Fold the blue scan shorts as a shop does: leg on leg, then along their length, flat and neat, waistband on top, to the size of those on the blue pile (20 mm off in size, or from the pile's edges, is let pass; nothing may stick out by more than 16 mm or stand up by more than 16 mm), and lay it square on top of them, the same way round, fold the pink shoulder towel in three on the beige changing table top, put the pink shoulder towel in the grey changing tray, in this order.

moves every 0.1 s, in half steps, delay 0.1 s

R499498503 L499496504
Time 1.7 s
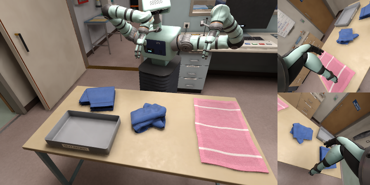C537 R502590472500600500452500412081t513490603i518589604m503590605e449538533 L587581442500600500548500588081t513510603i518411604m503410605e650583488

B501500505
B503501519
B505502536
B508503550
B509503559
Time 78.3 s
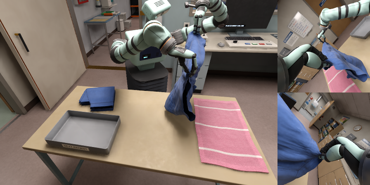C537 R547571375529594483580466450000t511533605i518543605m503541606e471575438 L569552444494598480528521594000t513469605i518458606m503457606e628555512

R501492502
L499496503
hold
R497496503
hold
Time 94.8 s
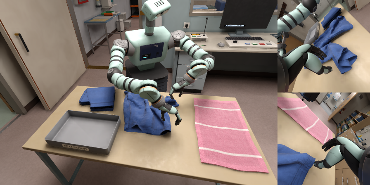C537 R532636375504600498593496464048t513509604i518570605m503570605e462606437 L550639425497600499596503527035t513484604i518437606m503437605e613615488

R501500504 L501498502
R501502504499500498500 L501500502
R501508502 L501506504
R501514502 L499510504
R501522504 L499516503
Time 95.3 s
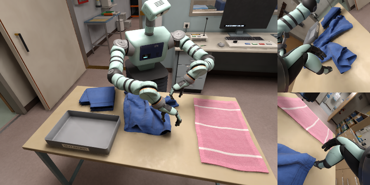C537 R533638375505600498593495464048t513509604i518570605m503570605e462607437 L550640425497600499596503528035t513484604i518437606m503437605e613615488

R501526504 L501520502
R501530502 L501524504
R501534502 L499528504
R501534504 L499530504
R501532504 L500532506
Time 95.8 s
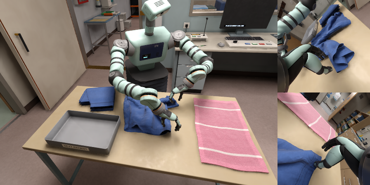C537 R533647374505600498593495464048t513509604i518570605m503570605e463611438 L550647425497600499596503527035t512484604i518437606m503437605e612619489

R501532502499500498500 L498530507
R499528503 L498528507
R499522504 L498522507
R499516504 L498516507
R499510504 L499510504
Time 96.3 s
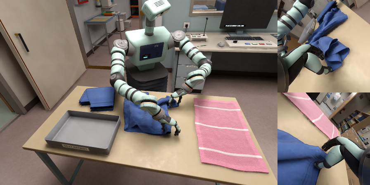C537 R533656374506600498593494464048t513509604i518570605m503570605e464616440 L550656426497600499596503528035t512484604i518437606m503437605e612624491

R499504503 L499506504
hold
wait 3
R499496504
L500496500
R498496505
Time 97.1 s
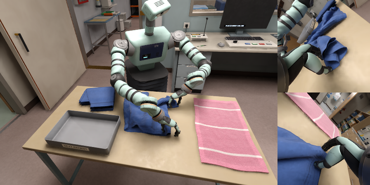C537 R533657374506600498593494464048t513509604i518570605m503570605e464617440 L550657427497600499596503528035t513484604i518437606m503437605e612626492

hold
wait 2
R499498503 L499498503
R499500503 L499500503
R501502504 L499502503
R501504504 L499502503
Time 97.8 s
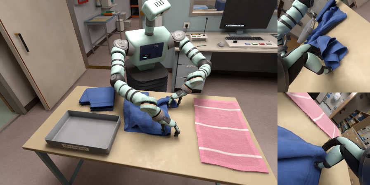C537 R533658375506600498593494464048t513509604i518570605m503570605e464617440 L550658427497600499596503527035t513484604i518437606m503437605e612626492

R499504503 L501502502
R499504503
hold
L500500500t500501500
Rt500499501 L500502500
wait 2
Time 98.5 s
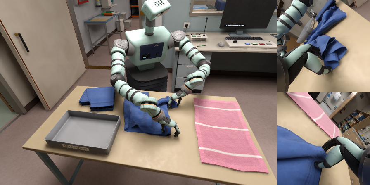C537 R533658375505600498593494464048t513509605i518570605m503570605e464617440 L549658427497600499596503527035t513484604i518437606m503437605e611626492

hold
Lt500502500
L501502502498500501500
hold
Rt500498500
Rt500503500i500495500m500495500 Lt500496501i500506500m500505500
hold
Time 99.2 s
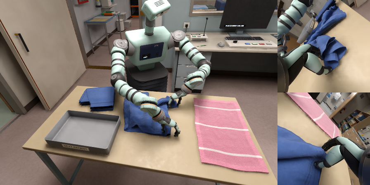C537 R533658375505600498593494464048t513509605i518569605m503569605e464617440 L550658427497600499596504527035t513484604i518437606m503437605e611626492

Ri500495500m500495500 Li500506500m500505500
Rt500504500i500495500m500495500 Lt500495500i500506500m500505500
Ri500495500m500495500 L498504501t500494500i500506500m500505500
Rt500505500i500495500m500495500 Lt500494500i500506500m500506500
Ri500495500m500495500 Lt500494500i500507500m500506500
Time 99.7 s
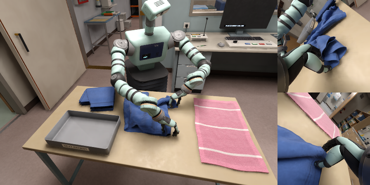C537 R533658375505600498593495464038t512511605i518561605m503561605e464617440 L549658427497600498596503527022t512480605i518446606m503445606e611626492

Rt500505500i500495500m500495500 Lt500493500i500507500m500506500
Rt500506500i500495500m500495500 Lt500493499i500507499m500506499
Ri500495500m500495500 L500502500t500492499i500508499m500506499
R501504502t501506500i500495500m500495500 Lt501492499i500507499m500506500
Rt501507500i500495500m500495500 Li500506499
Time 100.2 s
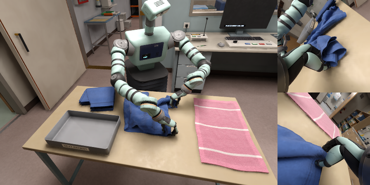C537 R533658375505600498593494464027t512514605i518554605m503554605e464617440 L549658427497600498596504527007t512474605i518455606m503453605e611626492

Rt501507500i500495500m500495500 L501504502t501493499i500506498m500505500
Rt500508500i500495500m500495500 Lt501493500m500505500
Rt500508500i500495500m500494500 Lt501498500m500506500
Rt500508500i500494500m500494500 Lt501489496i498505498m500504498
Rt500508500i500494500m500494500 L503504501t504471487i497516492m501510494
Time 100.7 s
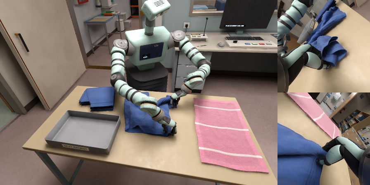C537 R533658375505600498593494464013t512521605i518547606m503546606e464617440 L549658427496600498596504527001t512472606i519459605m503458606e611626492

Rt500509499i500494499m500494499 Lt507458475i496525485m502514491
Rt501509499i500494498m500494499 Lt508455470i496528481m502516490
Rt501509499
Rt501510497i499496498 L501502502
Rt503527489i498485493m501492495 Lt508456471
Rt506540477i497475485m502486491
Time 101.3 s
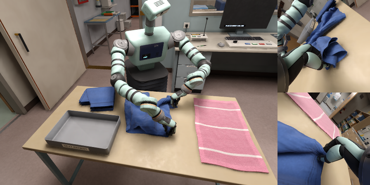C537 R533658375505600498593494464000t512528605i518541605m503540606e464617440 L549658427496600498596504527000t512470605i518459605m503459605e611626492

Rt507543472i497472482m502484490
Rm502485490
R501504502m502485490
Rt508542472i496472481
hold
hold
Rt508542472m502484490
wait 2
L501498502
R499500504t507543472 L503494503502496499500
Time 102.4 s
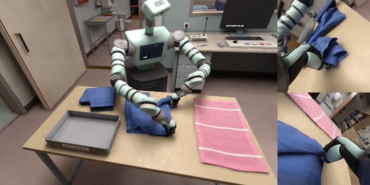C537 R533658375506600498593494464000t512530604i518540605m503538606e464617440 L549658427496600498596504527000t512470605i518459605m504459605e612626492

R499496503 L506486504500492500500
R499490503 L509478507500490500500
R498484505 L510468511500488500500
R498480505 L511460513500484500500
R497476503 L512456515502482499500
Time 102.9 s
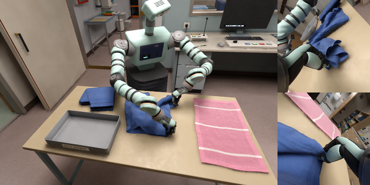C537 R533656374505600498593494464000t512530604i518540605m503538606e463617440 L552653428497600499593504536000t512470605i518459605m504459605e615624494

R499474503499498498500 L512454517502480499500
R499474504499498496500 L511450519500476500500
R498472505499498496500 L510448522502472499500
R497470503499498496500 L509446525501472497500
R497470503499498496500 L509444526501472497500
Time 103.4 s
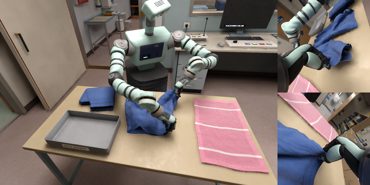C537 R533650375508600497593492465000t512530604i518540605m503538606e462615439 L555640433498600499582502557000t512469605i518459605m504459605e623617496

R497472503499498496500 L507444527502472499500
R499472503499498496500 L507448525502472499500
R499476503499498496500 L509456525502472499500
R499480503499498496500 L508464523502474499500
R499486503 L509476520502476499500
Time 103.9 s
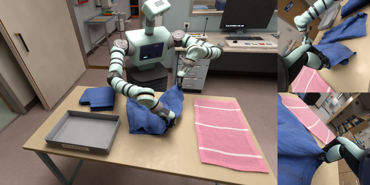C537 R532643374511599496594488467000t512530604i518540605m503538606e460612439 L557626439499600499564501577000t511469605i518459605m504459605e629605499

R501492502499500496500 L512490517502478499500
R507500502499500496500 L518508511502482499500
R513508500 L527522505502486499500
R519512500499500498500 L536534500500488500500
R521514499499500496500 L539542497499488498500e512536523
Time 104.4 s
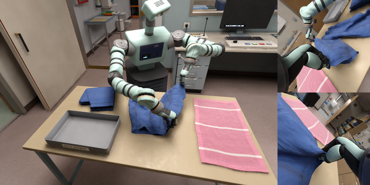C537 R534644374514599496594485468000t512530604i518540605m503538606e461613439 L563628442500600501549500587000t511469605i518459605m504459605e633602502

R519516500499500496500 L537542496499490498500
R517516500 L530540496500492500500
R513514500 L526540495500494500500
R511514502 L524540496500496500500
R509516501 L523540498
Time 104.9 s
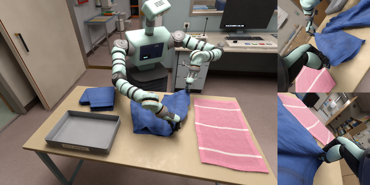C537 R540649373516599495593483468000t512530604i518540605m503538606e467615439 L572641440500600500542500591000t511469605i518459605m504459605e636610509

R509516501 L520540497500498500500
R507516502 L516538497500496500500
R505516502 L514536497
R505512502 L510530499499498498500
R501508502 L508522499
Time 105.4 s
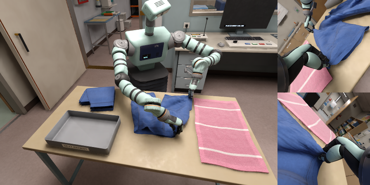C537 R542654373516599495593483468000t512530604i518540605m503538606e471616440 L577652439500600501540499592000t511469605i518459605m504459605e637616513

R499504504 L504514501
R499502504 L503508501
hold
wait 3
Rt506538477i496477485m501489492 Lt508461476i496524485m501512492
Rt503515494i499498498m500508500 Lt504480490i499507495m500499497
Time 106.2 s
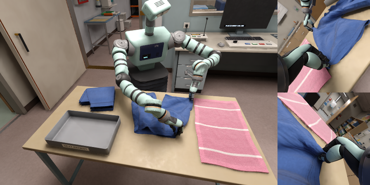C537 R543656372516599495593483468000t512530604i518540605m503538606e472616440 L578655439500600500540499592000t511469605i518459605m504459605e637619515

R499496503t501484501i500525502m500527502 Lt502506499i500484501m500483500
Rt501471500i501533501m500535500 Lt502516500i500478501m500480500
Rt501465500i499533499m500530499 Lt502521501i498477500m500480500
Rt500480499 Lt500515501i499487499m500489500
Rt500493499i499507499m500506499 Lt500506500i499496499m500497500
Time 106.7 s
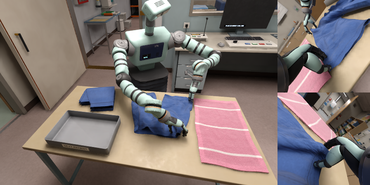C537 R543656372516599495593483468056t513504605i518573606m503573606e472616440 L578655439500600501540499592032t513482604i518437606m503437605e637619515

Li500501500
Rt500501500
Lt500499500
R499494504 L498496501
R501494504 L498494501
R503492503 L499492503
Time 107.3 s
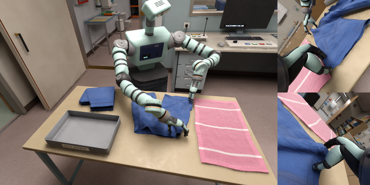C537 R543656372516599495593483468062t513502604i517576605m503577605e472616440 L578655439500600501540499592035t513485604i518437605m503437605e637619515

R503490503 L499492503
R503490503 L499492503
R505490502 L499490503
R505490502 L498490501
R505490502 L500490500
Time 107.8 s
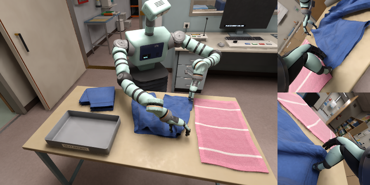C537 R545654372516599495593483468062t513502604i517576605m503577605e474615440 L578654439500600500540499592035t513484604i518437605m503437605e637618514

R503490503 L499492503
R501492504 L499492503
R501492504
hold
R499494504
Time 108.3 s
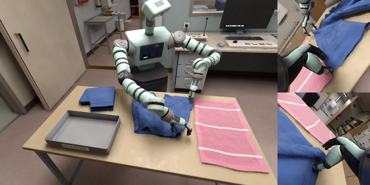C537 R546653372516599495593483468062t513502604i517576605m503577605e476614440 L578653439500600501540499592035t513484604i518437605m503437605e637617514

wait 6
R496496506
hold
hold
hold
R499490504 L499490503
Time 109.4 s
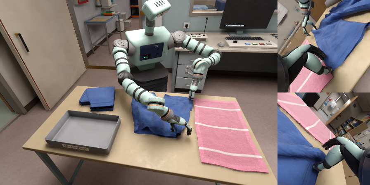C537 R546653372516599495593483468062t513502604i517576605m503577605e476614440 L578653439500600501540499592035t513484604i518437605m503437605e637617514

R498482505 L499482503
R496470506 L496472501500502500500
R496460508499500498500 L494462502500504500500
R493448509 L494454500498504501500
R489442510 L491450499498506501500
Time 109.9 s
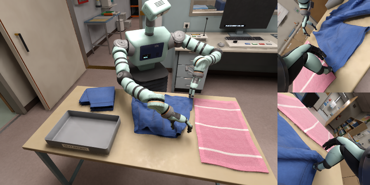C537 R546647372516599495593483468062t513502604i517576605m503577605e474612439 L578647439500600500541499591035t513484604i518437605m503437605e637614513

R485446512499500503500 L487454498500512500500
R479454514502498506500 L482464498500516500500
R465458516503498509500 L475472494500518500500
R454460520504498511500e464476493 L469474490500520500500
R443464524504498511500e454478497 L461478486500520500500
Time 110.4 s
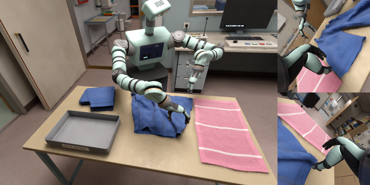C537 R541634375512599495594487469062t513502604i517576605m503577605e467608438 L574637437500600500551500586035t513484604i518437605m503437605e636608509

R433466527504498511500 L457480485500520500500
R426470532505496513500 L452480485500520500500
R423474535506496513500 L452484485500520500500
R423478535506498511500 L454488482498520501500
R426484536504498511500 L454490484498520501500
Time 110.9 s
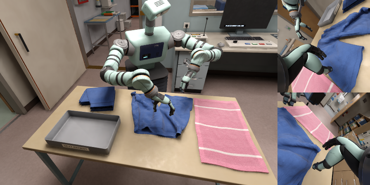C537 R522626383501600499596499471062t513502604i517576605m503577605e450603438 L562632433500600500567499574035t513484604i518437605m503437605e629607499

R430488537505496513500 L459492485500520500500
R434492536507496514500 L461492486500518500500
R438496536507496514500 L464496489498516501500
R441498537505496515500 L469498490498516501500
R442498539505496515500 L469498490500514500500
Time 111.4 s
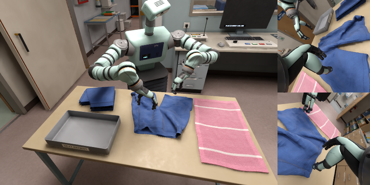C537 R503624392489599502596512473062t513502604i517576605m503577605e434600442 L550631428500600500580500561035t513484604i518437605m503437605e619607490

R442498541506494517500 L467496490500514500500
R443498543506494517500 L469496490498514501500
R445498542505496515500 L471496489498514501500
R449498541505496515500 L473496490500512500500
R454498539505496513500 L477496493500512500500
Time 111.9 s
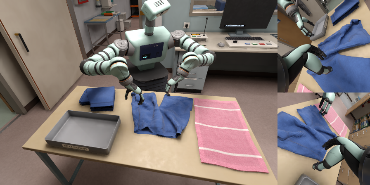C537 R486624403474596505594527478062t513502604i517576605m503577605e421595448 L541631424500600500587500549035t513484604i518437605m503437605e611607485

R463498534504496511500 L482498496498510501500
R471498527503496509500 L486498496498506501500
R481498519502498506500 L491496499500504500500
R489496512501500504500 L496496499
R496496506
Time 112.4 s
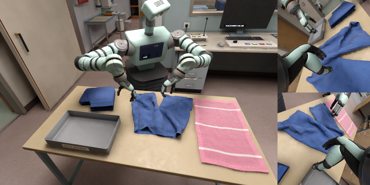C537 R476624411465593507592536482062t513502604i517576605m503577605e414591454 L536631422500600500591500541035t513484604i518437605m503437605e606606482

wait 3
R501496504
L501496504
hold
hold
R508498504t500497500i500503500m500502500 L504502501498502501500
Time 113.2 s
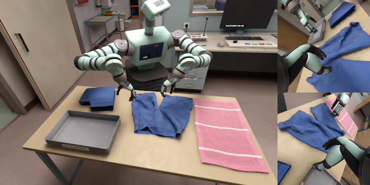C537 R475624411464593507591537482062t513502604i517576605m503577605e414590454 L536631422500600500591500541035t513484604i518437605m503437605e605606481

R516500503501498502500t500492500i500508500m500508500 L509508497
R527504503499498504500t500488499i500510500m500513500 L516518492501500502500
R540510505500498506500i500509499 L521528488501500502500
R549518506503498508500 L524538485499500503500
R553526507501498508500 L526546483
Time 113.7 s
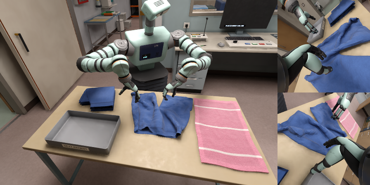C537 R482626411460591507590540483081t513491604i518588605m503589606e418592450 L540637419499600500591501541035t513484604i518437605m503437605e606609482

R554534509501498508500i500501500 L523552486499502503500
R548542509501496508500 L518552490497502503500
R536544507500496506500 L509548495
R524544509 L504542501
R515540507500500500500 L501532502
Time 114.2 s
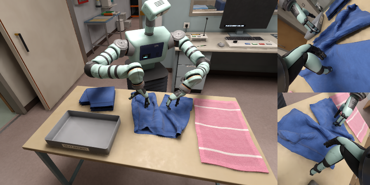C537 R494638413453588507587547486081t513490603i518588605m503590605e429597444 L544651415497600499592504540035t513484604i518437605m503437605e605618485

R508534506 L499522503
R506524504 L501514504
R503514503 L501508504
hold
hold
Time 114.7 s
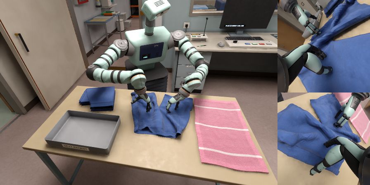C537 R496646413453588507587547486081t513490603i518588605m503590605e431603444 L544657415497600499592504540035t513484604i518437605m503437605e604622486

hold
hold
hold
R503498501
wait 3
L501500502
L501504502
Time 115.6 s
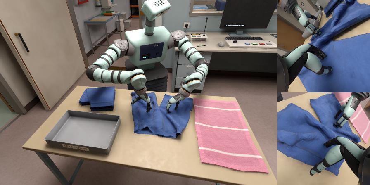C537 R496646413454588507587547486081t513490603i518588605m503590605e431603444 L544657415497600498592504540035t513484604i518437605m503437605e604622486

L499504503
L499504503
L501506504
L501508504
L501510502
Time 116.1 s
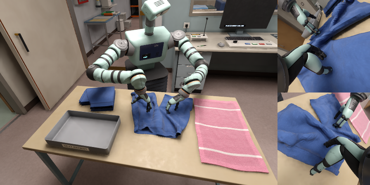C537 R496646413454588507587547486081t513490603i518588605m503590605e431603444 L544658415497600498592504540035t512484604i518437605m503437605e604623486

hold
R502498499 L503510501
hold
hold
Lt501500501
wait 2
R498500501
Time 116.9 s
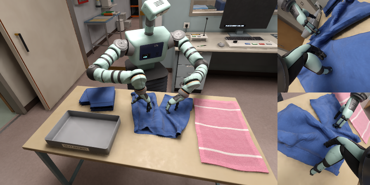C537 R496646413454588507587547486081t513490603i518588605m503590605e431603443 L544658415498600499592503540035t512485604i518437605m503437605e603622486

R496506501
R494512502
R491516503
R485516505
R480512505
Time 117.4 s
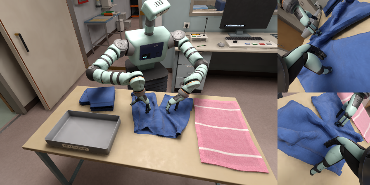C537 R494649414454588507587547486081t513490603i518588605m503590605e430605444 L544658415498600499592503540035t512485605i518437605m503437605e603622486

R477506506
R475500507
R470498506
R468498507
R467498507
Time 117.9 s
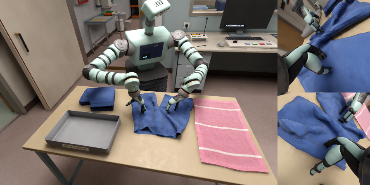C537 R487651415454588507587547486081t513490603i518588605m503590605e424605448 L544658415498600499592503540035t512485605i518437605m503437605e603622486

R467496507
R465496508
R465498508e476500517
R467498507
R468498507 Lt502500500
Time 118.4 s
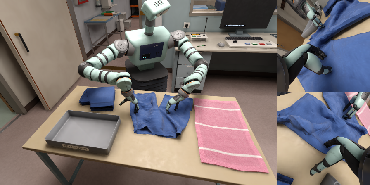C537 R477651417454588507587547486081t513490603i518588605m503590605e416603453 L544658415498600499592503540035t512485605i518437605m503437605e603622486

R468496507
R467498509
R469498509
R468498507
R467498507
